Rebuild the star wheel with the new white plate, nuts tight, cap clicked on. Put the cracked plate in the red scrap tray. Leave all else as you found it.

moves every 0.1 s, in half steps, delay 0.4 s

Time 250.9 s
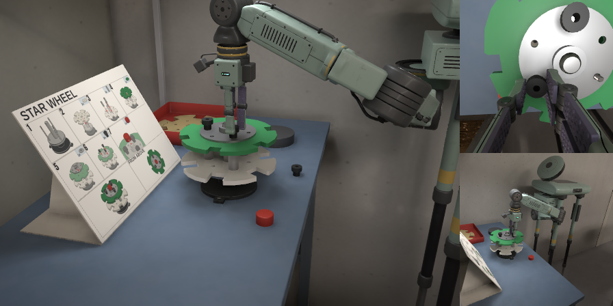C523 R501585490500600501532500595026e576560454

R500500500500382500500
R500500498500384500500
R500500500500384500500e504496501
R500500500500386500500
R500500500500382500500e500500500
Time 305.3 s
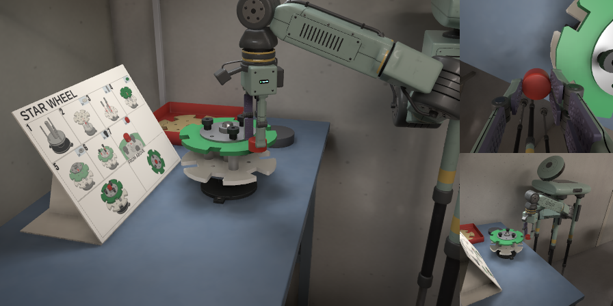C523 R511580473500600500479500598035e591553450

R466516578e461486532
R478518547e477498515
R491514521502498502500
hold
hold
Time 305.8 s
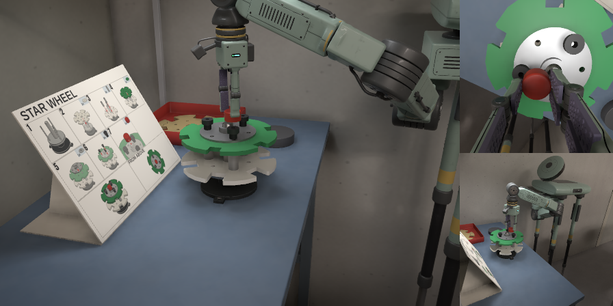C523 R499578500501600499477501597035e573549461

hold
R498506498
R498512498
R500516498
R500516500
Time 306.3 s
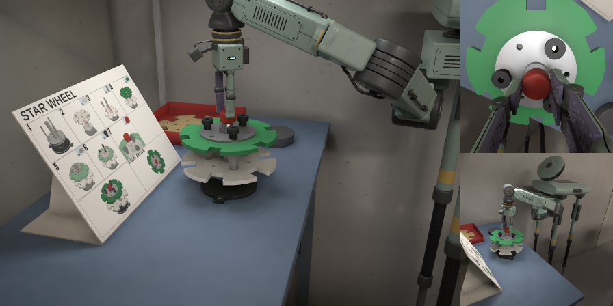C523 R498580503500600500477500597035e572550461

R500514500
R500514500
hold
hold
R500512500500500498510
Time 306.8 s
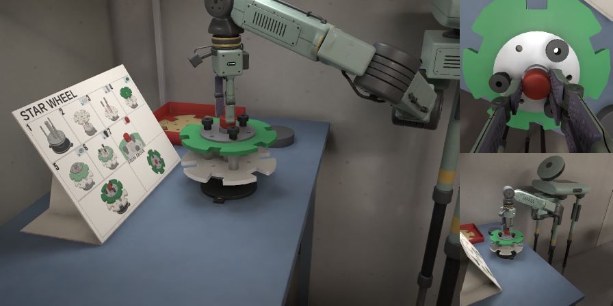C523 R498583502500600500477500597035e572552460

R500510500500500498514
R498496500
R502476500500500502507
R506456501e504478511
R512444502500500500506e502480510
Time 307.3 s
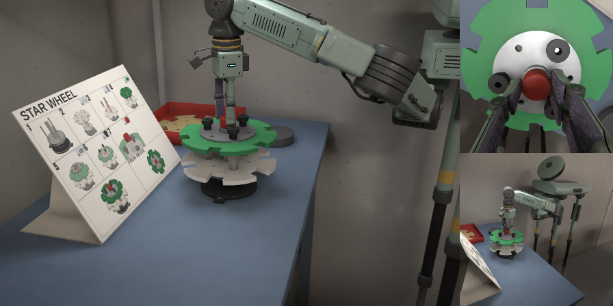C523 R498585502500600500477500597043e572552460

R539448508e512490498
R572462515500500500512e529502480
R596480521e539514468
R606488523500500498511e546512467
R592494519e544504475
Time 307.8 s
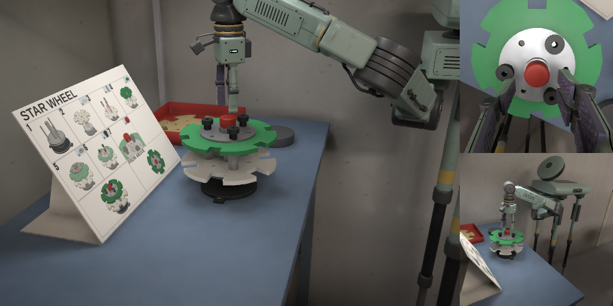C523 R502573503500600500477500597056e573549461

R569494515e535500483
R535498508e517500493
hold
R502502500
hold
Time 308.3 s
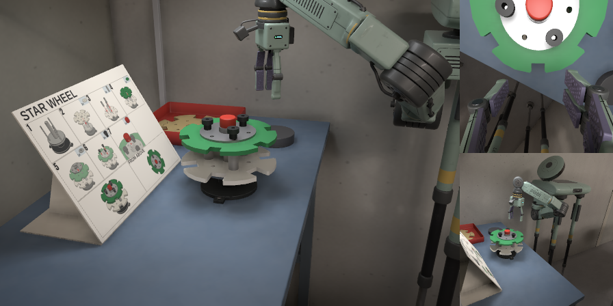C523 R526570508499600500477500597070e585550454

hold
hold
hold
hold
hold
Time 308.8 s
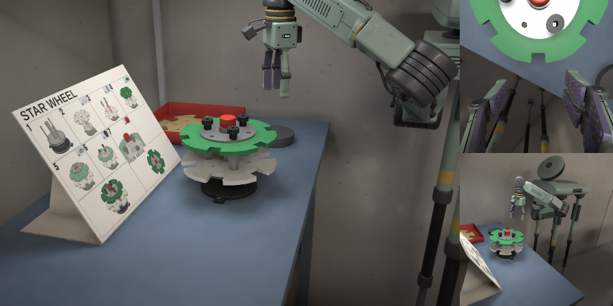C523 R527570509500600500477500597070e585551453

hold
hold
hold
hold
hold
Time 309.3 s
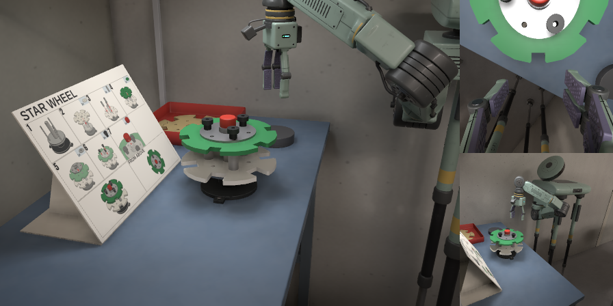C523 R527570509500600500477500597070e585551453

done
